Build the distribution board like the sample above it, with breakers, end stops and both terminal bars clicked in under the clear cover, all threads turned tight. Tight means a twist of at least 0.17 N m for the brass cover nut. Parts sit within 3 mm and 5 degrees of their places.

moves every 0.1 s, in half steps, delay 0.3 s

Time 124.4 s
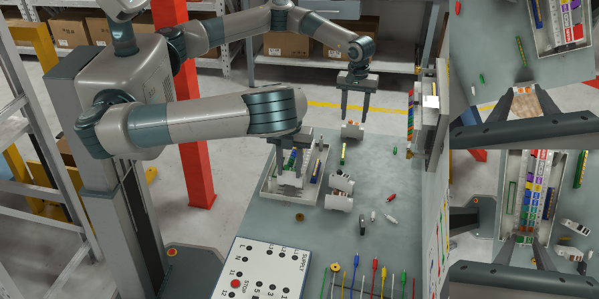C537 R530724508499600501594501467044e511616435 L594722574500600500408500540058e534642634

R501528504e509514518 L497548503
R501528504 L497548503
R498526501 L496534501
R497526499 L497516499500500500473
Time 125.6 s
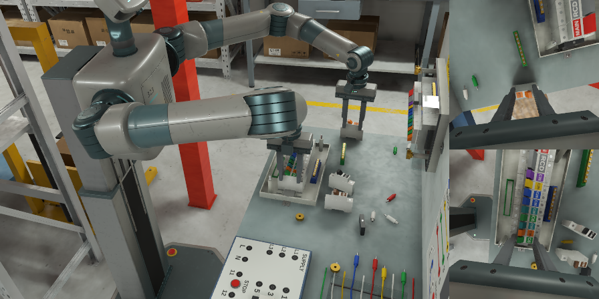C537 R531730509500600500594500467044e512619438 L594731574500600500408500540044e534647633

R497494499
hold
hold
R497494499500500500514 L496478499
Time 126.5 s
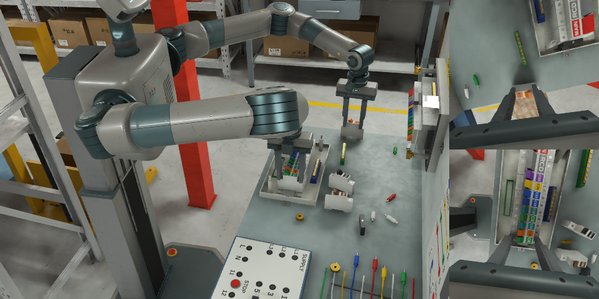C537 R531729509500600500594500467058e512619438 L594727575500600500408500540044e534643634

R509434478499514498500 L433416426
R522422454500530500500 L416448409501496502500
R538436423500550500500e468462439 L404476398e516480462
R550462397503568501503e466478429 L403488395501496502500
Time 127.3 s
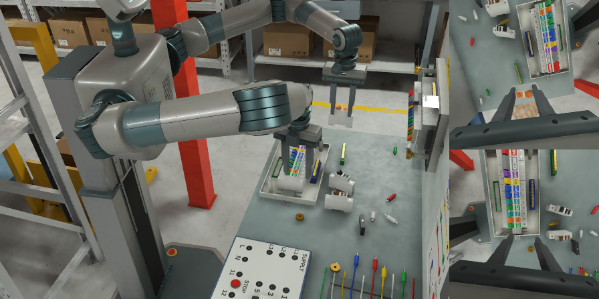C537 R538716495500600500580500440061e505610424 L574703553500600501407500538044e536631627

R560500377500582500500 L399498396
R560500377500582500503 L399498396500496500500
R561502378498580501500e483514466 L400498393e524490400
R557502386498574501500e489514476 L400498393e522490395
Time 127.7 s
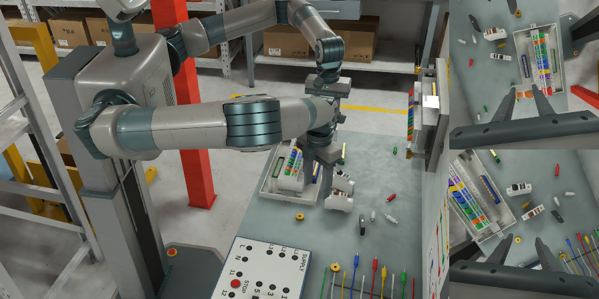C537 R549716475499600500542501409061e500611414 L558703535500600500407500536044e541630616

R544508410497560499500 L401498395500498500500e519490391
R531514438499542498500 L402502399498496501500e513494389
R516512467499522498500 L417524417e511514405
L436552440e508534427
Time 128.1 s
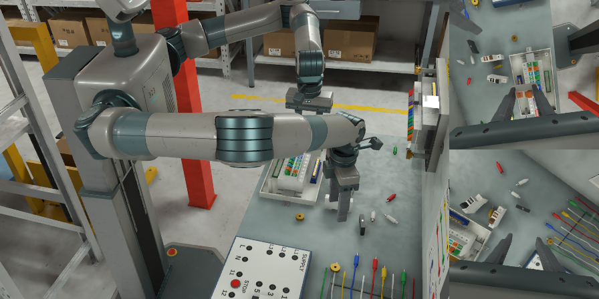C537 R559716455499600501498501400064e497613408 L542703517500600501406500535044e545628598

L464578470
L485590493
L496582506
R499498503 L498566507
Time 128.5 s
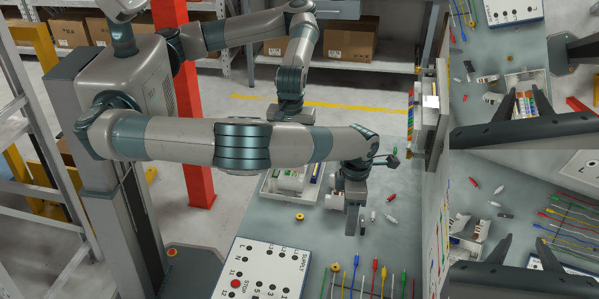C537 R562719448499600501484501401064e496615407 L529709503500600500406500533044e546632584

L500538506500500500500
L499516503
hold
hold
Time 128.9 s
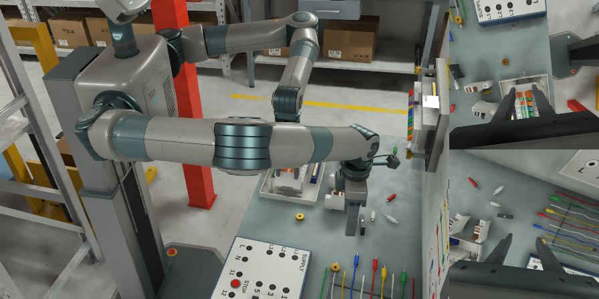C537 R562719449499600500484500401064e496615407 L528722503500600500406500533044e547640584

hold
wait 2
R497498503 L499498503
R498496505 L499498504
hold
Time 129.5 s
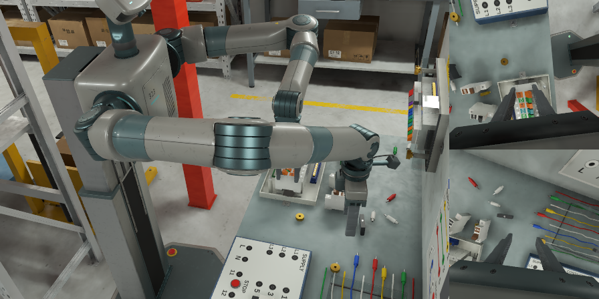C537 R562719449499600501484500401064e496615407 L528724503500600500406500533044e547641584

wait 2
R498498501500502500500
hold
L499500503
L500510506
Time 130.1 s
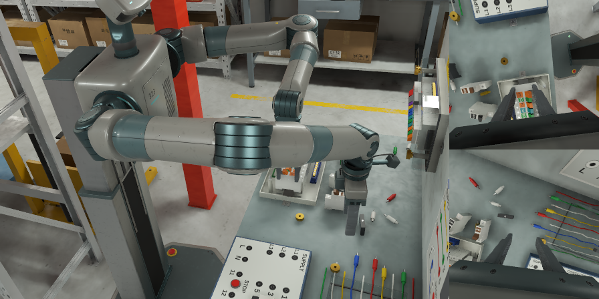C537 R562718449499600500484500401064e497615407 L528724503500600500406500533044e547641585

L502520512
L502528512
L501528508
L499528504
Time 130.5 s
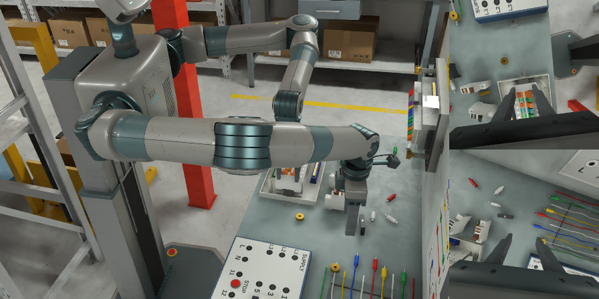C537 R562718449499600501483500401064e497615407 L528725504500600500406500533044e547642585

L498528501
L498526501
L496528501
L496530501
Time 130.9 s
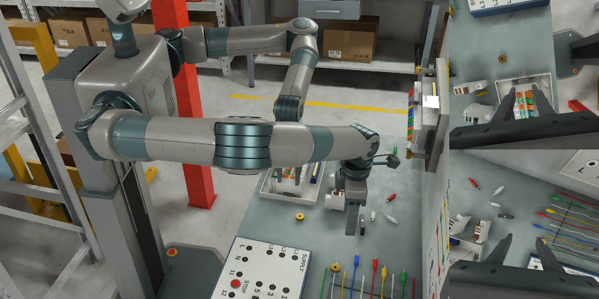C537 R562718449499600501483500401064e497615407 L529730505500600500406500533044e547645586

hold
L496520501
L496508501
L496502501
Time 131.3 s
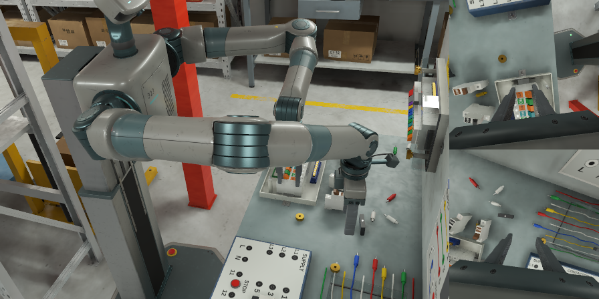C537 R562718449500600500483500401064e497615407 L529730505500600500406500533044e547645586

L496498501
L496496501
hold
hold
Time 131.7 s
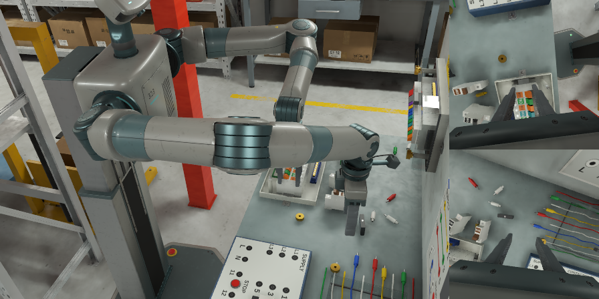C537 R563719449499600501483500401064e497615407 L529730505500600500406500533044e547645586

hold
R509500518 L496496501500500500514
R522502537
R542510564
R554522580 L501496502
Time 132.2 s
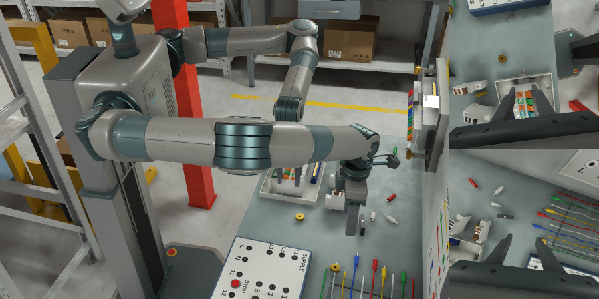C537 R563718449499600501483500401064e497615408 L529730505500600500406500533047e547645586

R554544580 L501482502e500486500
R543560565 L501460502500498500500e499470498
R525564540 L506432506500492500503
R509556518 L517418517500480500511
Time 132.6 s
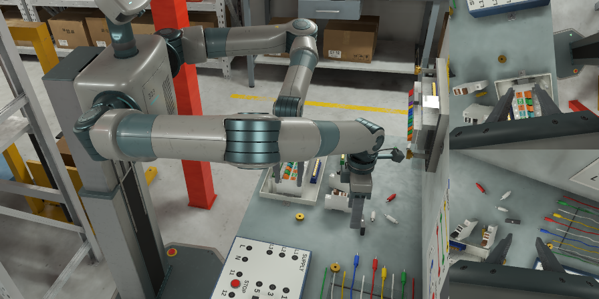C537 R570721459499600501483500401064e505620419 L529729505500600500406500533058e547644586

R502534506 L544432540500458500500
R498516501 L569460562500436500509
L588484579500420500500
L596496585500412500510
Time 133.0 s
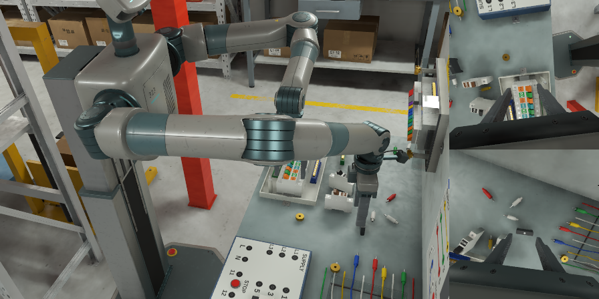C537 R574731466499600500483500401064e509627425 L531719507500600500404500526069e546636590

L599500586500410500500e484498580
L599500586502410499509
L598498584502412499500
L596496585502412499508
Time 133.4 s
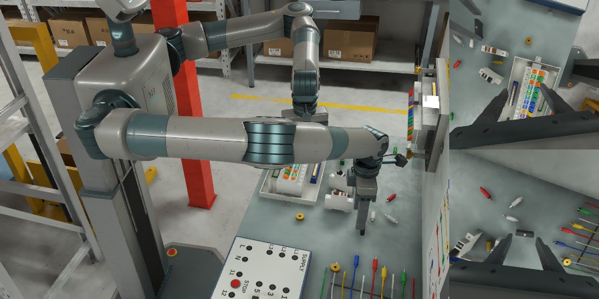C537 R574733466499600500483500401064e509628425 L546715519500600500402500481088e544636605

L596500585502412499500
L595508583501414497507
L589526576501420497500
L577546566501430497500
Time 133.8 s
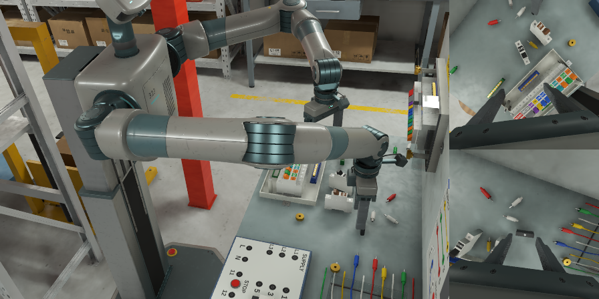C537 R574733466499600500483500401064e509628424 L563716534499600500425499434105e541636616

L555566548499448498500
L535576532499466498500
L516570515e505534490
L504554505501494497503
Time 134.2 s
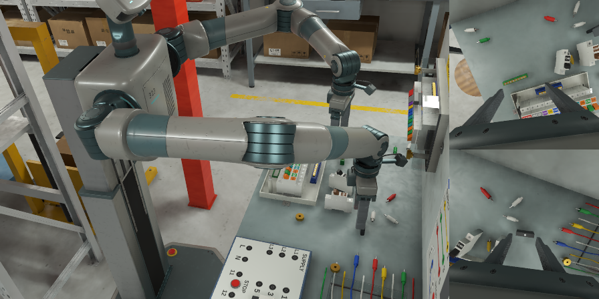C537 R574733466499600500483500401064e509628424 L578721546499600500462500407112e539640621

L497532499
hold
L497502499500500500500
hold
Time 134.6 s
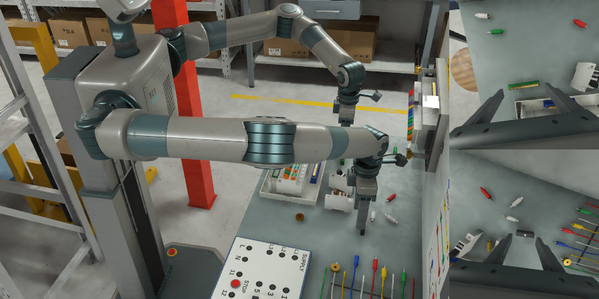C537 R574733466499600500483500401064e509628424 L581732549500600500472500404115e540644621

hold
hold
hold
hold
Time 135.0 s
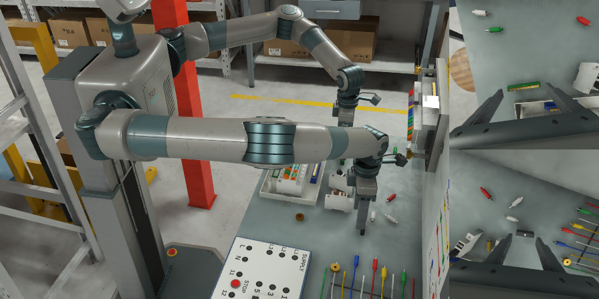C537 R574733466499600500483500401064e509628424 L581733549500600500472500404115e540645621

hold
hold
R497498497 L497498497
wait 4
R497508499
R499520498500498500500
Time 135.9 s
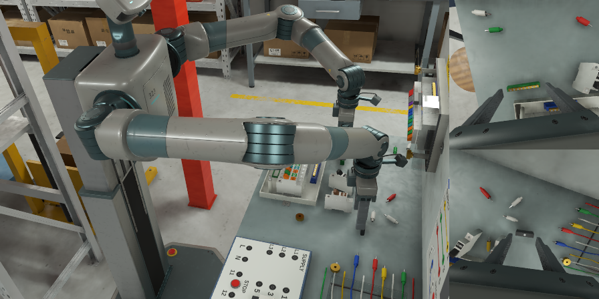C537 R574733466499600500483500401064e509628424 L581733549500600500472500404115e540645621

R499530498
R499530498
R497520499
hold
hold
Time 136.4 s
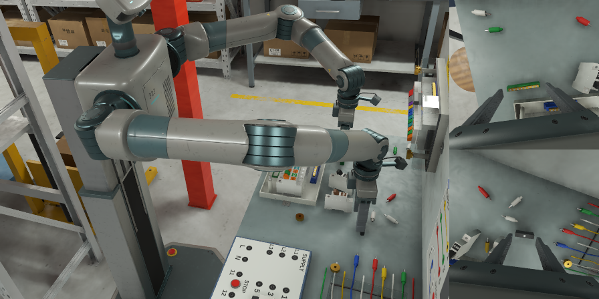C537 R575736466499600500484500401064e510631425 L581733549500600500472500404115e540645621

hold
R497498499500500500474
hold
R497500499
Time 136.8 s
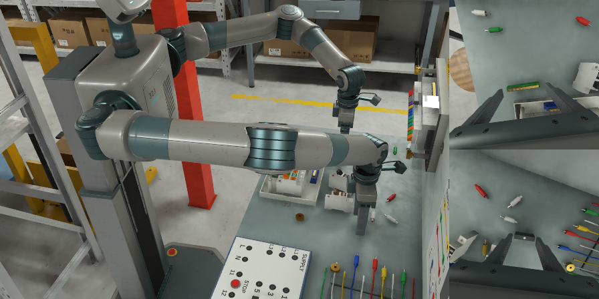C537 R575738466499600500484500401064e510632425 L581733549500600500472500404115e540645621

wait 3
R497480499
R496456499e499474503
R492420503500496500500
R482396509500488500500
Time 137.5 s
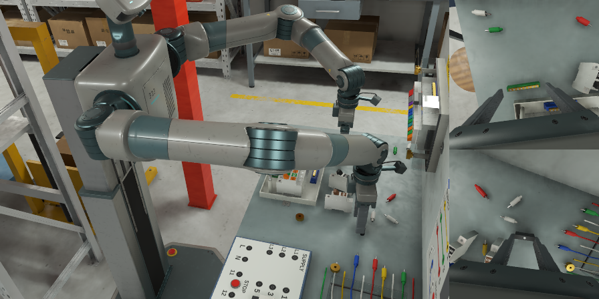C537 R575738466499600500484500401051e510631425 L581733549500600500472500404115e540645621

R458392526500468500500
R434404541500448500500
R409434556500428500500
R395460567501414502500
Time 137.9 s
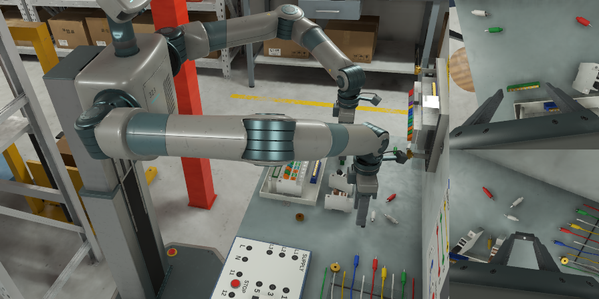C537 R573725467499600500488500401051e507621423 L581734549500600500472500404115e540644621

R386482573501408502500e490476495
R383492576501406502500e494482502
R383498576503404501500e498486507
R383502576503406501500
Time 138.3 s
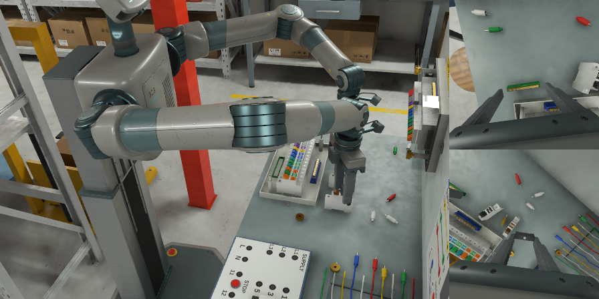C537 R559715476500600500530500405051e503612420 L581733549500600500472500404115e540645621

R390518573503410501500
R401536567501420502500
R424560555501438502500
R449576542501458502500
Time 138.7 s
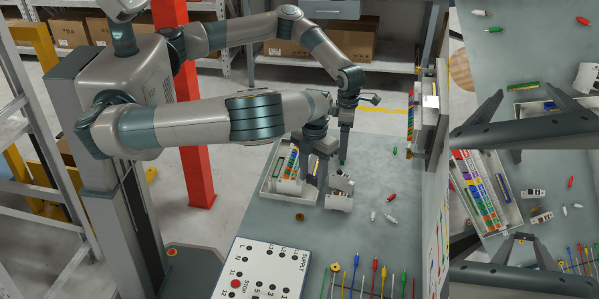C537 R539715489500600500576500435051e503609422 L581733549500600500472500404115e540645621

R473572525502478499500
R488560513502490499500
R496536506 L497496499
hold
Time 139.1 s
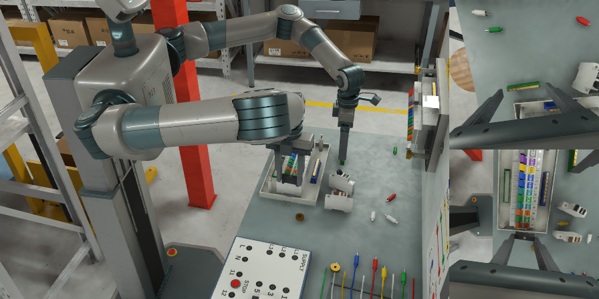C537 R528725498499600500594501465051e508617428 L581733549500600500472500404115e540645621

hold
hold
hold
R500510500499500498500e504502511 L498512501
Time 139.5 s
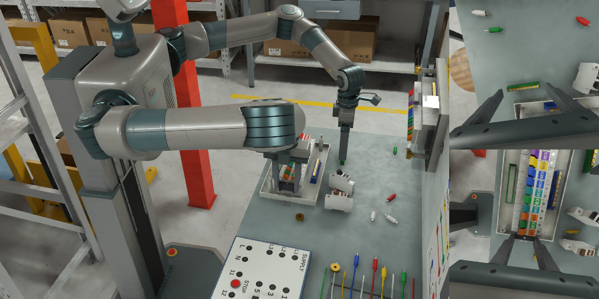C537 R527731500499600500595501467051e509620428 L581733549500600500472500404115e540645621

R503520503e508510516 L498524501
R503528503e510518516 L497534503
R501528502499500498500e508524512 L498534501
R497528499 L497526499
